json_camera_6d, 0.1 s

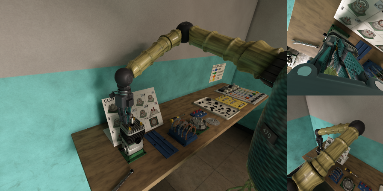R -100 125 720, -4 91 42, 62 -31 73, 8. Base. Camera 642, 4 -91 -41
{"arm": {"position": [-0.100, 0.125, 0.720], "rotation": [-0.787, -0.287, 0.546, 0.615, -0.307, 0.726], "gripper": 0.008}, "base": [0.000, 0.000, 0.000]}

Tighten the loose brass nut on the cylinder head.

{"arm": {"position": [-0.102, 0.125, 0.720], "rotation": [-0.448, -0.391, 0.804, 0.893, -0.150, 0.425], "gripper": 0.000}, "base": [0.000, 0.000, 0.000]}
